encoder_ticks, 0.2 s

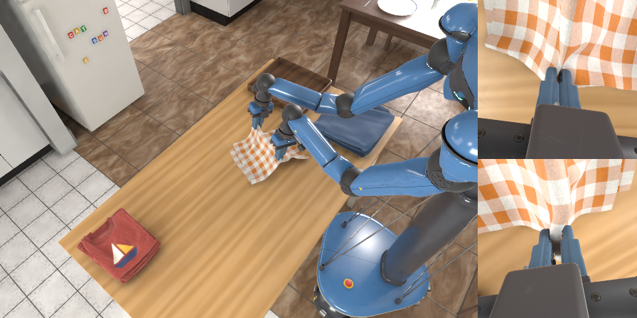R joints -1 36 68 7 -96 -134, 664 -182 89, 11 12 -99, 69 70 17, 13. L joints -34 28 81 -10 -107 -14, 530 -44 91, 11 13 -99, -70 -70 -17, 5. Torso joints 703. Base. Camera 396 805 1213, 20 -56 -80, -95 -31 -2
2042,2452,2817,2129,951,529,13,1659,2362,2974,1931,826,1889,5,703,0,0,2048

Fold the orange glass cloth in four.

2041,2452,2813,2129,955,529,6,1659,2362,2974,1932,826,1889,0,703,0,0,2048
